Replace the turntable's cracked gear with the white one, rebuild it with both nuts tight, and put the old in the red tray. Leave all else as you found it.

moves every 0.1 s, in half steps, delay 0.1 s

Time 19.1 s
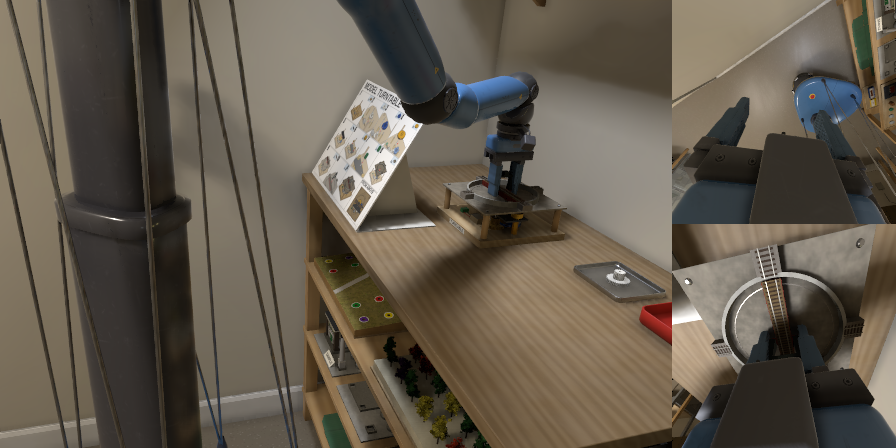C523 R598611554500600500596500528039e541547498 L379605579500600500592500460094e398570504

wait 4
R500492500
R500484500
R500474500
R500466496
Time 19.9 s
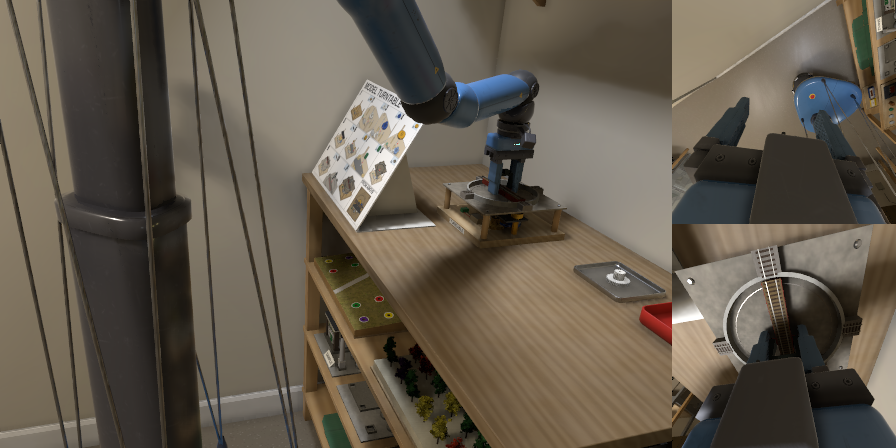C523 R598610554500600500596500528039e541547498 L379605579500600500592500460094e398570504

R503464481
R503466462
R508476436
R513486413
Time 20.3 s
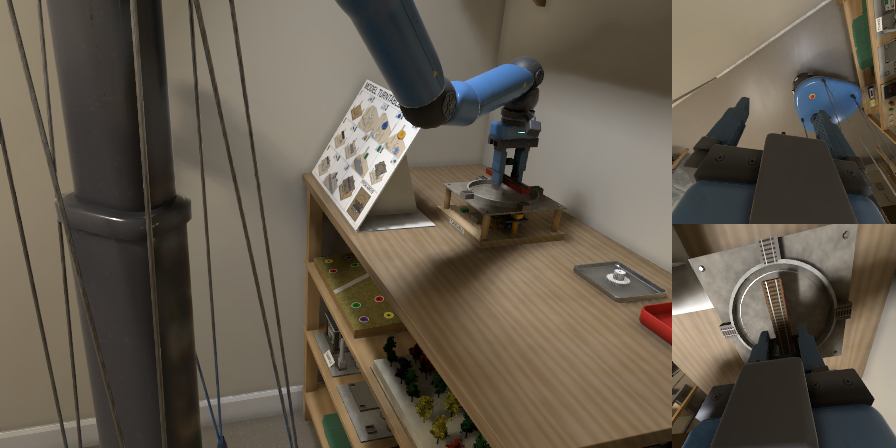C523 R598602550500600500596500528039e540550495 L379605579500600500592500460094e398570504

R514494400
R513498397
R512504399
R513512402
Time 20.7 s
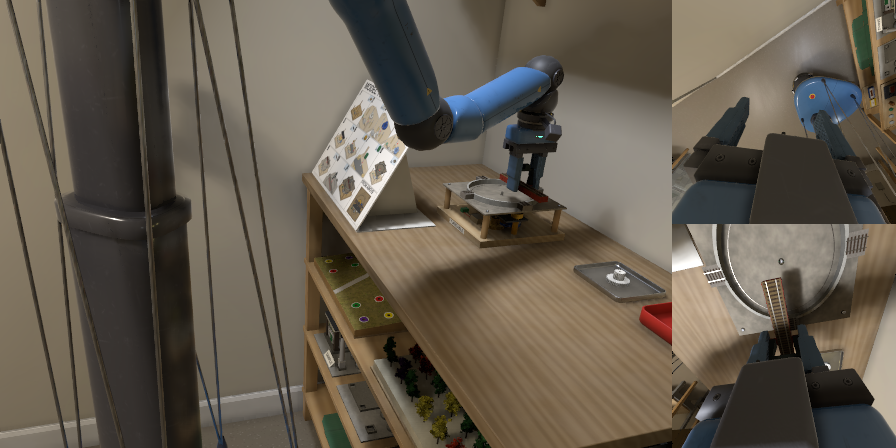C523 R601600529500600500596500528039e537557484 L379605578500600500592500460094e398570504

R514526407
R511540417
R507558440
R505572465
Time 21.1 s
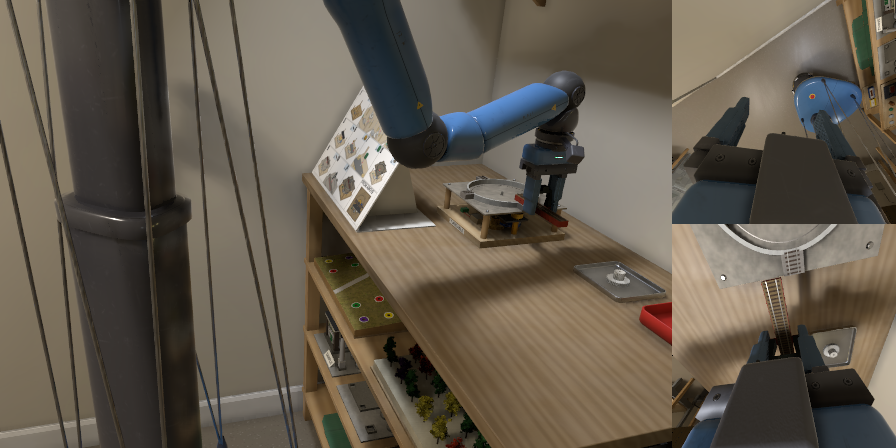C523 R604606509500600500596500528039e534561474 L379605579500600500592500460094e398570504

R504576483
R500574496
R499562502
R499546502
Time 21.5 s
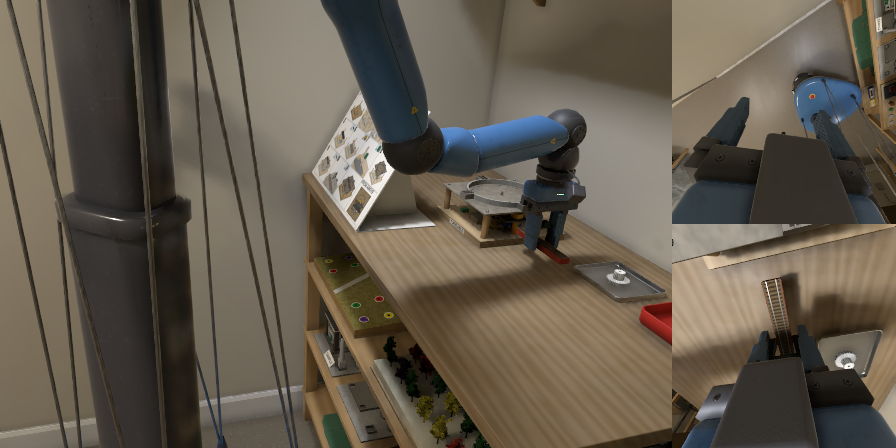C523 R605622504499600500596501528039e532562471 L379605579500600500592500460094e398570504

R500530500
R498518499501500498515
hold
R500500500
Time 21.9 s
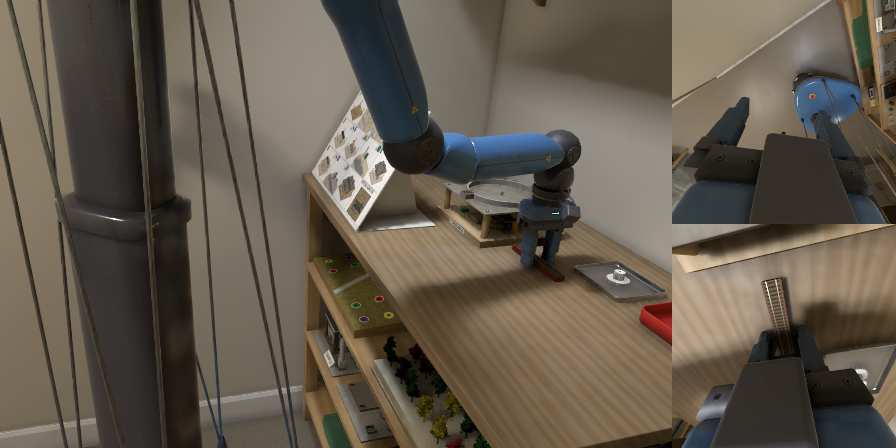C523 R605630504500600500596500528039e532562471 L379605579500600500592500460094e398570504

hold
hold
R500500500
hold
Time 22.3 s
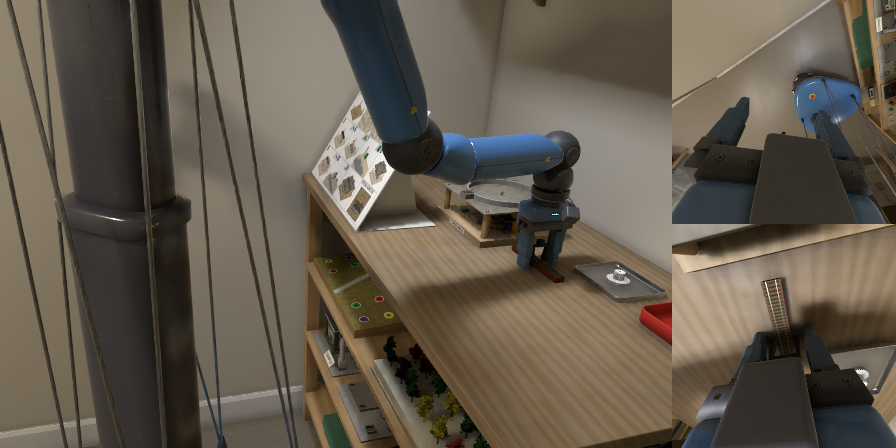C523 R605630504500600500596500528054e532562471 L379605579500600500592500460094e398570504

hold
R500492500
R500482500
R500468500
R498452499
